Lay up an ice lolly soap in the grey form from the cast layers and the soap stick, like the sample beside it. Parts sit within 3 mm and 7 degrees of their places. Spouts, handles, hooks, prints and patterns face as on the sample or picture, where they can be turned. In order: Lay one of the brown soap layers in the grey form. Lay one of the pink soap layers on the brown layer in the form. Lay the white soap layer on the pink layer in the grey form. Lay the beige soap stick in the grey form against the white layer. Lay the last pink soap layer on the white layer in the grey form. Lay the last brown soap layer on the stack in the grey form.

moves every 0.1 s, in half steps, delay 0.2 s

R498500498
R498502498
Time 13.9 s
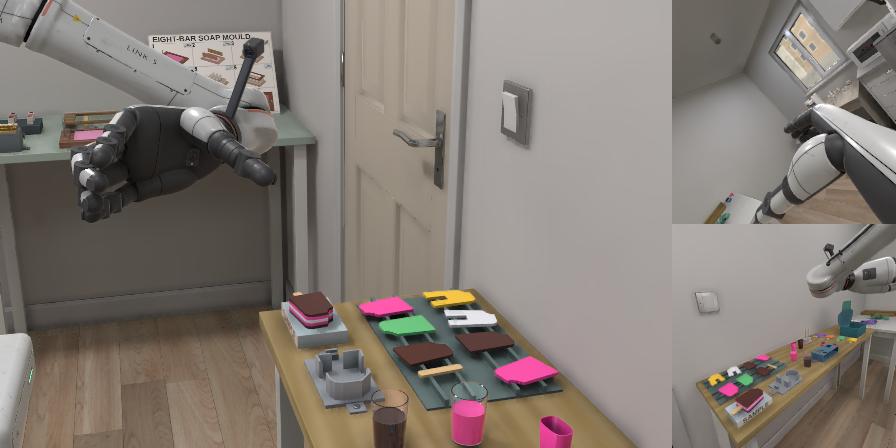C519 R461556456537509407409483462136t521485675i530648677m506649678r482650673l460647646e376516506

R498512498e500514500
R500526500e500530500
R500540500e500542500
R498548500e502544500
R498552498e504542502
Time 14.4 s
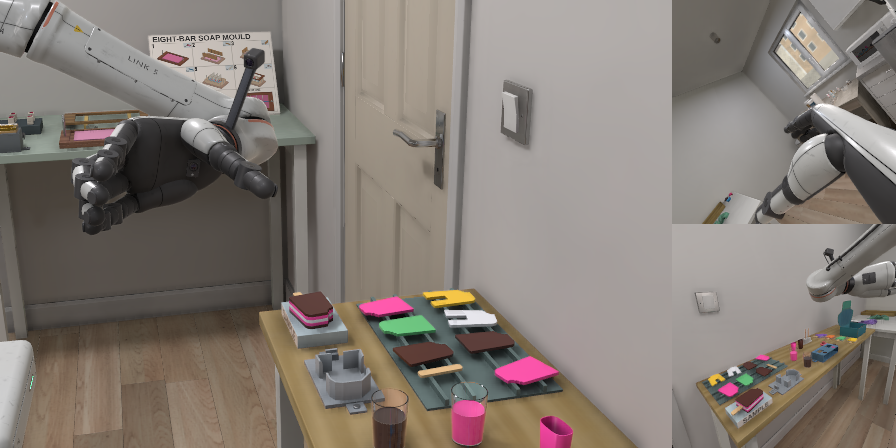C519 R461562457537509407409483462136t521485675i530648677m506649678r482650673l460647646e376522506

R500546498e502542500
R500540498e500542500
R498540500e498542500
R498540500e500542500
R498540498e498542500
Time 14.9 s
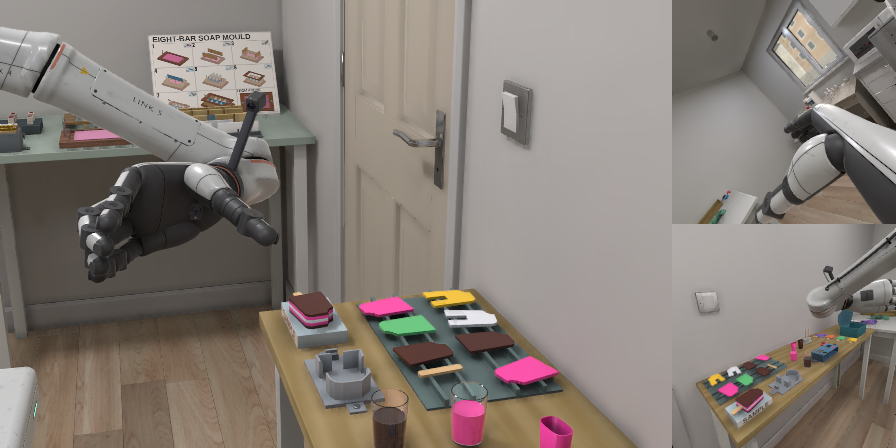C519 R461575456537509407409483462136t521485675i530648677m506649678r482650673l460647646e377533506

R500542498e500542500
R500540500e500540500
R498540500e500540500
R498536498e498540500
R498534498e496540498
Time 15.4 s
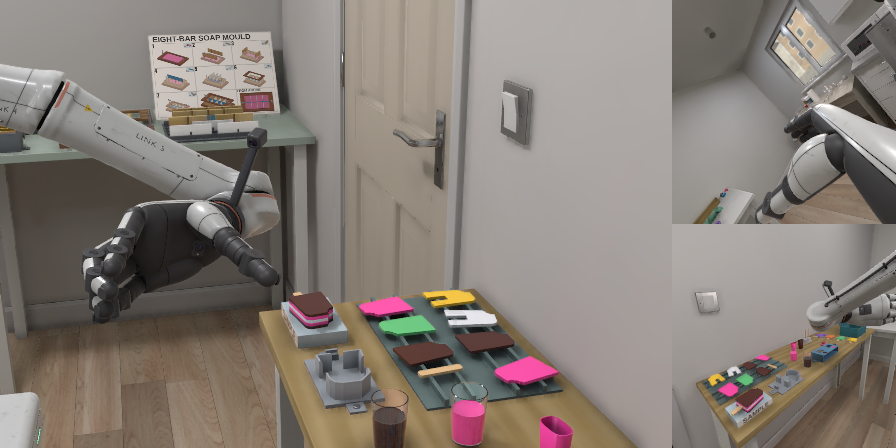C519 R461586457537509407409483462136t521485675i530648677m506649678r482650673l460647646e377545506

R500526500e494538499
R500514500e496524498
hold
hold
hold
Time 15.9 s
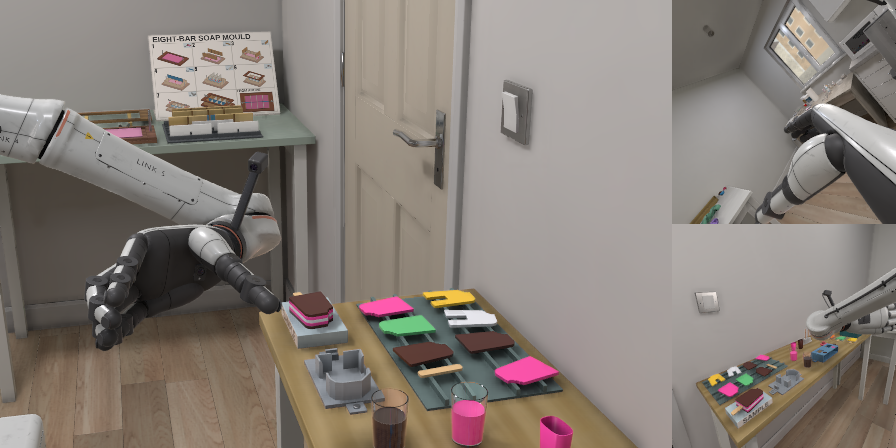C519 R461592456537509407409483462136t521484675i530648677m506649678r482650673l460647646e376552506

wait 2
Ri499500500m500497500
Ri497500500m500473498r500485502l500497502
Ri494500500m501438479r501441491l502469509
Ri493500499m502424446r502416458l509424494
Rm503445439r503430425l510414454
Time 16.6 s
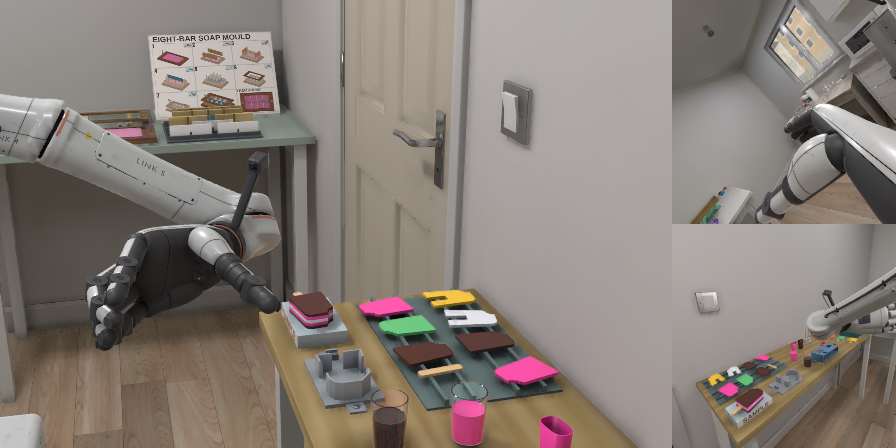C519 R461592456537509407409483462134t521485675i528648677m506631677r482639674l460644647e376552506

Rm502477457r502469435l506446436
Rm501495484l501487452
Rm500499491r501500492l500502479
Rm500500494r501500497l501500495
Rl501499496 B505501500
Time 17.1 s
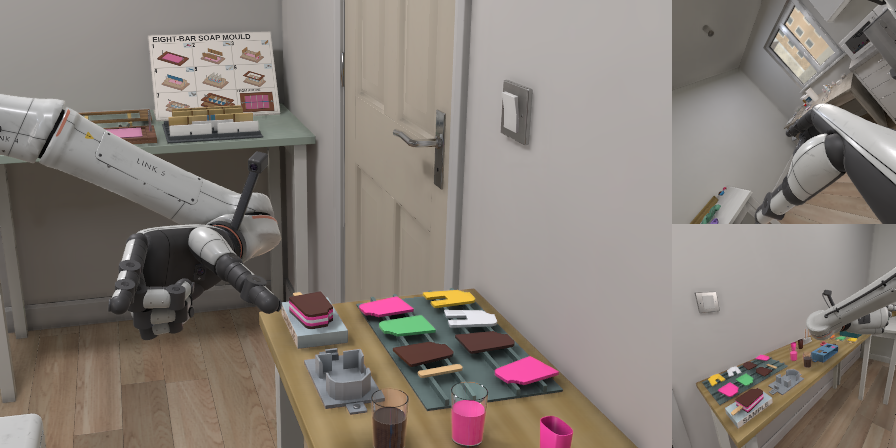C519 R461592457537509407409483462097t521484675i522643678m509562612r485557597l469554593e376552506

Rl501500497 B517503500
B533505500
B545507500
B552508500
B553508500
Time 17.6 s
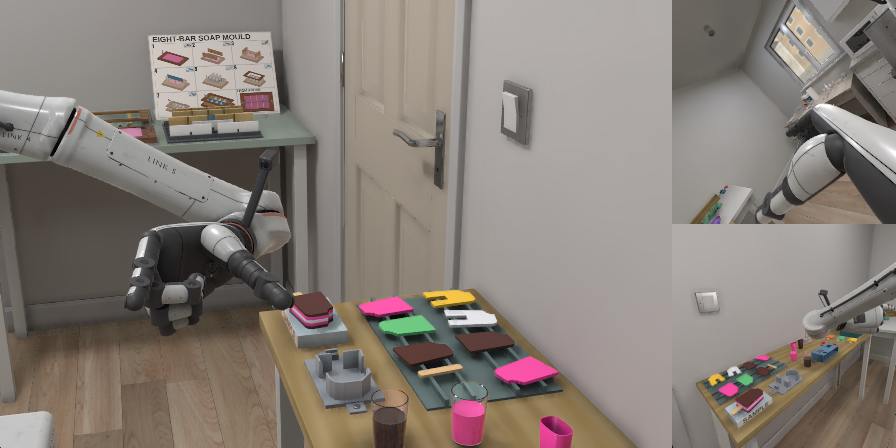C519 R469592460537509408409483462097t521484675i522643678m509562606r486557594l470555585e387552511

B548507500
B537505500
B520503500
hold
hold
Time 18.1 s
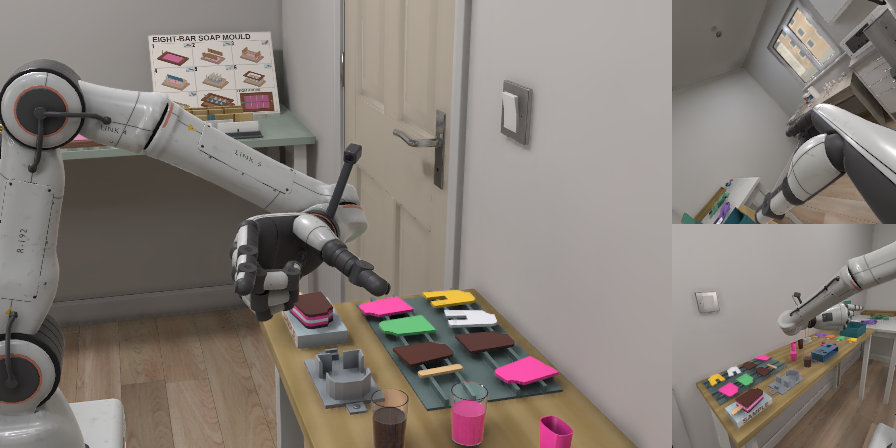C519 R494592469536509407409483463097t521484675i522643678m509562606r486557594l470555585e409552519

hold
hold
hold
hold
hold
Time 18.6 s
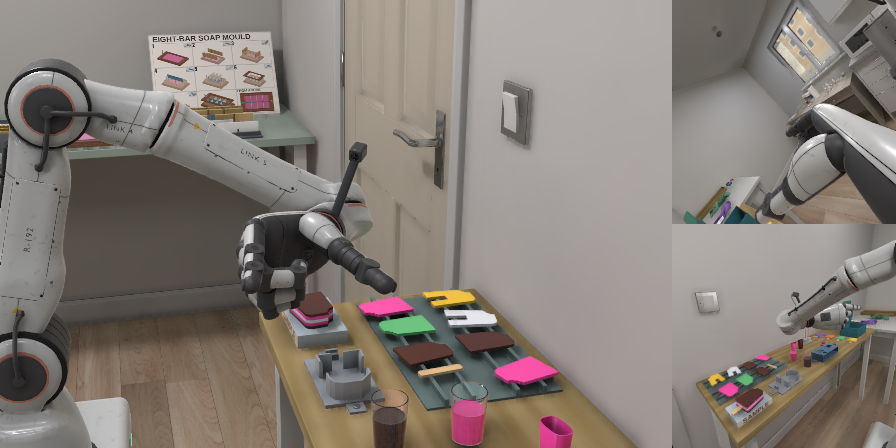C519 R493592469537509407409483462097t521484675i522643678m509562606r486557594l470555585e408552519

R507496507504494516500t500502501i499500500
R518494514506488534500t500507501i500494500
R523492522508484547500t500511501i500490500
R527494525509482555500t500514501i500489500
R527496527509482559500i500490500
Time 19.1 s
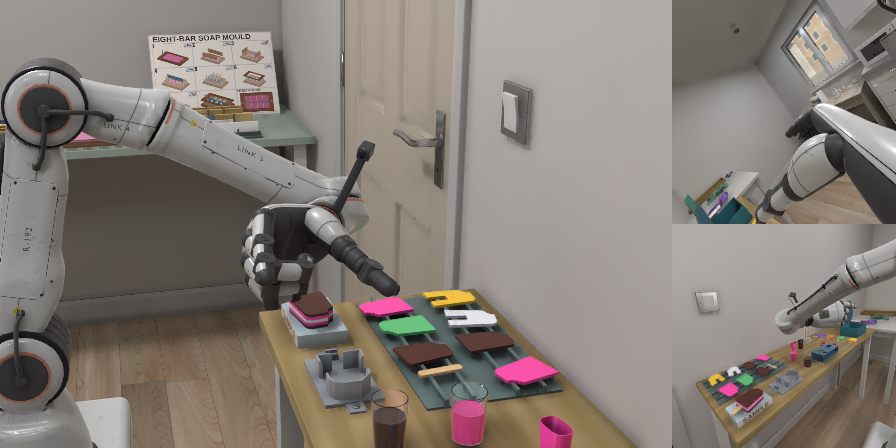C519 R497592472540521411418466455088t521490676i522636678m509562606r486557594l470555585e406552519

R526498529507482560500i500489500
R524500529507482560500t500503498i500490499
R522500530507482560500t500508500i500490500
R517502528509482557500t500511500i500488495
R518502530509482557500t500511500i500488489
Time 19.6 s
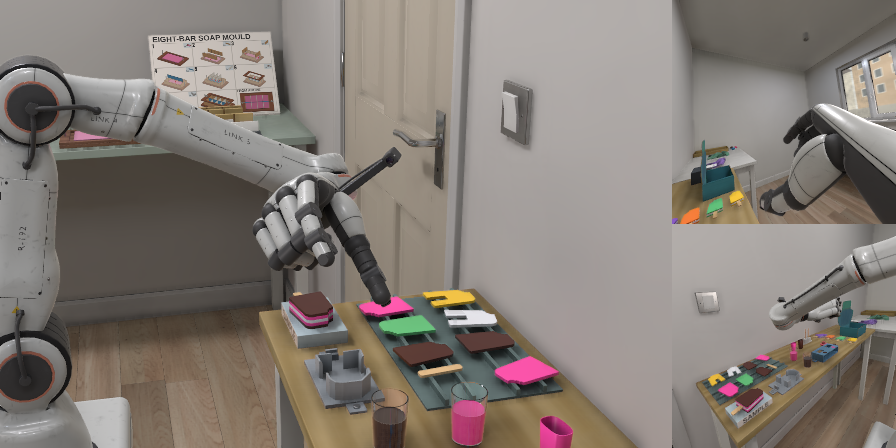C519 R503593481533549419456432441066t522504677i522619678m509562606r486557594l470555585e402551518

R518504530509482557500t500510500i500493491
R518506532509480559500t500509499i500496491
R514506533511480557500t500510494i501497493
R514506535513478557500t500511485
R514508537513476557500t501509492i500497499m500500499
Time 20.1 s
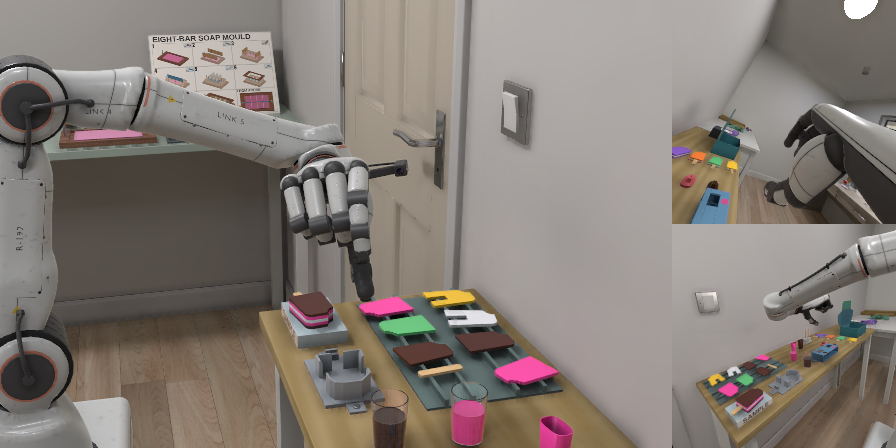C519 R507596490512568428507427432041t522521675i522605664m509562606r486557594l470555585e400551518

R514508537514474555500t501510502i501491497m500500496r499501497l500501497
R515510539514472553500t500499502i500500499m500500499r499500500l500501500
R513510539516472550500t499500492i499503500m500500501
R513510543518470550500t499502494i500499500m501500500r500500499l500500499
R515508545520466550500t499498495i500502500m500500501r500500501l500499500
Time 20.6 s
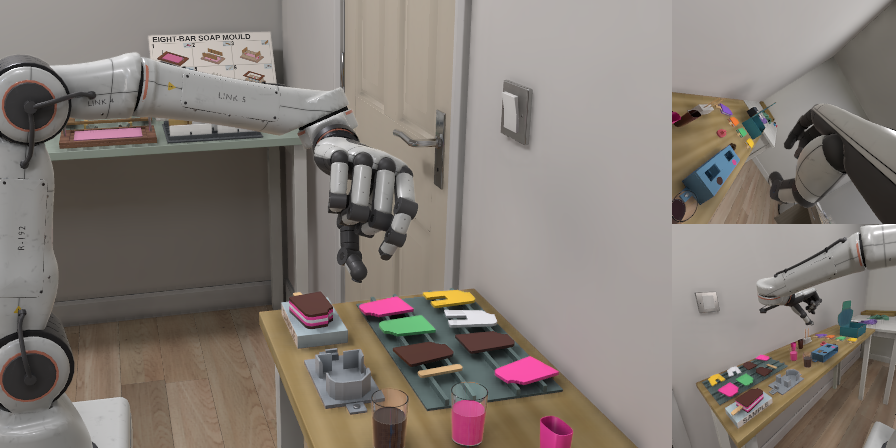C519 R510599501489576436556452433031t523530667i522602661m509562604r486557593l470556585e401551519

R518510546520464548500t500498497r500500501
R516510547521462544500l501500501
R516508548523460542500t500500498
R518508550523458540500
R520508552523456538500
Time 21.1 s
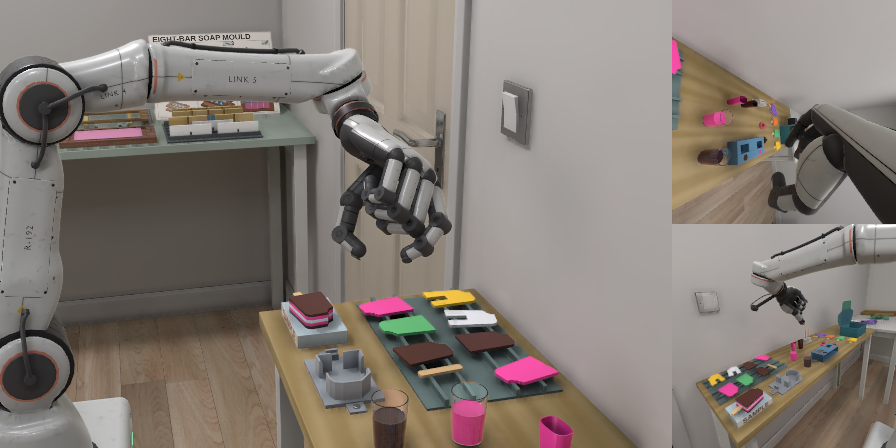C519 R514602514473577442589496454032t522529660i522604661m509562605r486557594l470555585e405552521

R518508552524456535500
R518506550524454533500
R518506550524452531500
R518506550525450527500
R518508548525450525500
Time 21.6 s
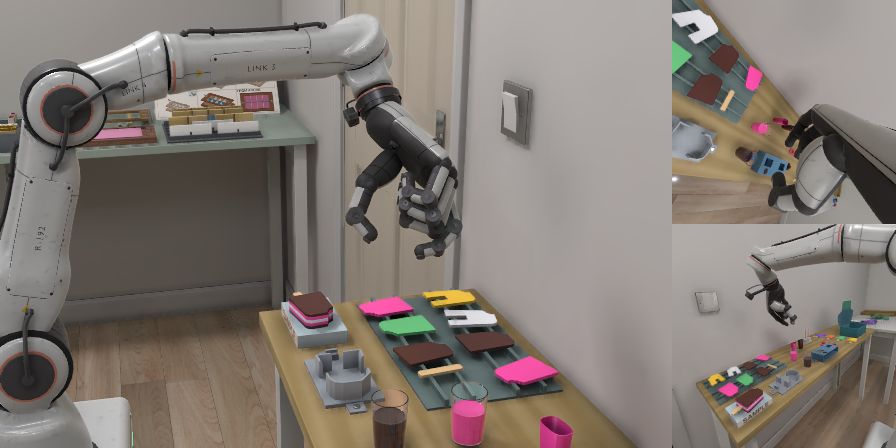C519 R519604529470578445594534498032t522530660i522604661m509562605r486557594l470556585e412553523

R517508544525450523500
R517510542525448521500
R517510538526446519500
R514510537526446519500
R512512535526446515500
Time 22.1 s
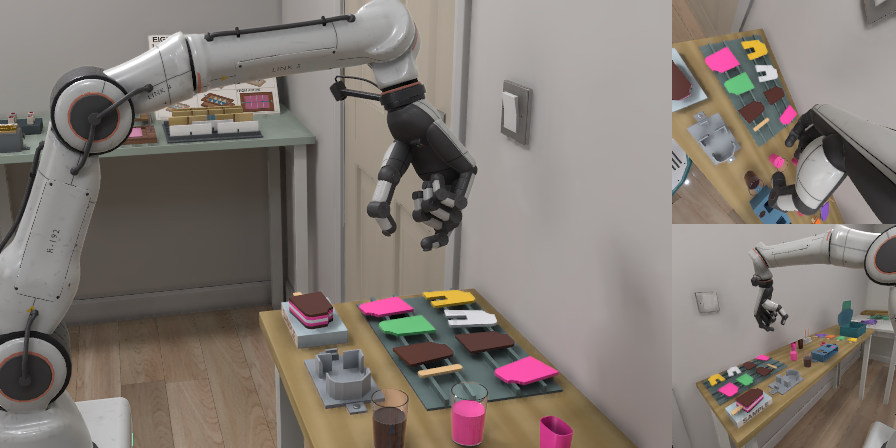C519 R525607542480583448572549550032t522530660i522604661m509562605r486557594l470556585e421556524

R512514533528446513500
R509514529527446511500
R509516525527446511500
R507516523529446509500
R505516524531446506500
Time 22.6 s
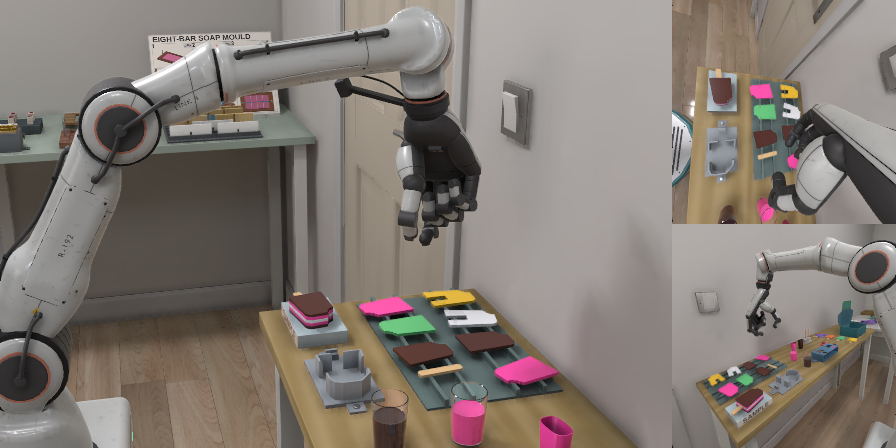C519 R529611552494592461529539587032t522530660i522604661m509562605r486557594l470556585e430560523

R503516522532446502500
R502518520534448502500
R502516516532454500500
R500514514530460498500
R497508512526466499500
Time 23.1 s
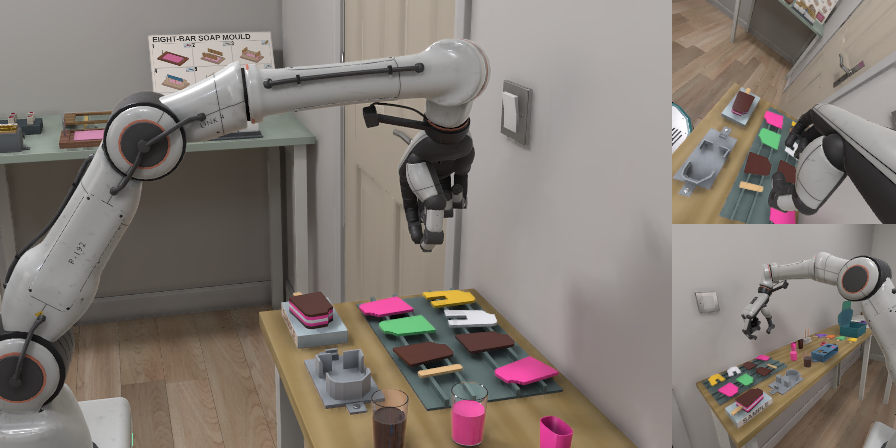C519 R531616560506599488481513597032t522530660i522604661m509562605r486557594l470556585e438564521

R497506508520476500500
R498504504512488501500
hold
hold
hold
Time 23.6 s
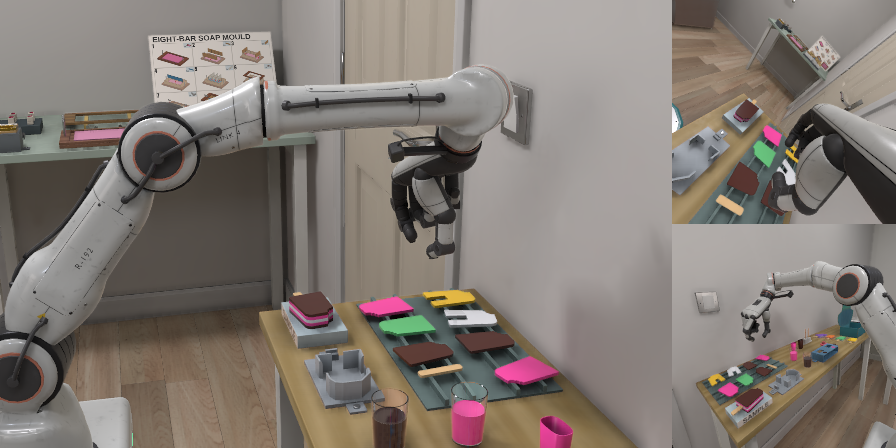C519 R532618563508600505462498592032t522530660i522604661m509562605r486557594l470556585e442567520

hold
hold
R496498496
hold
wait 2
R498522498
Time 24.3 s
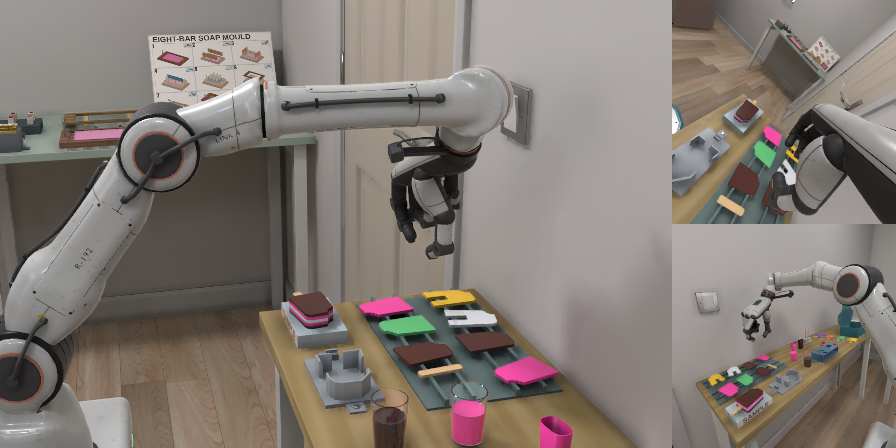C519 R531618563507600505462498593032t522530660i522604661m509562605r486557594l470556585e442566519

R498550496
R502574496
R501580494
R501588494500500498500
R499586494
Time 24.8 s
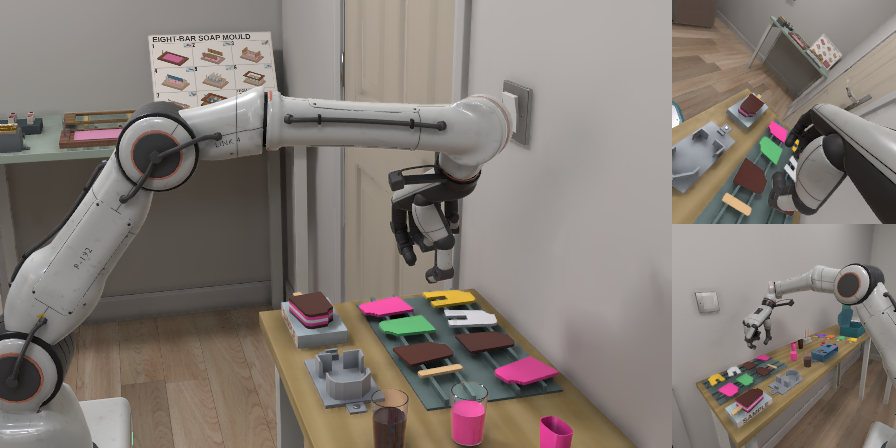C519 R532632562507600505462498593032t522530660i522604661m509562605r486557594l470556585e442566519

R500580496
R500570496
R500556496
R500542496
R500522498
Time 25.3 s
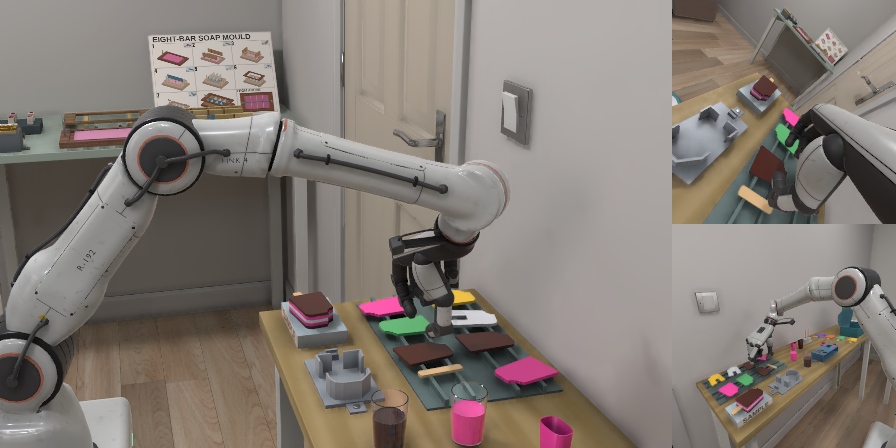C519 R532653561507600504462499593032t522530660i522604661m509562605r486557594l470556585e444568519

hold
hold
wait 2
R500510498
R502522500502500498500
R502524500
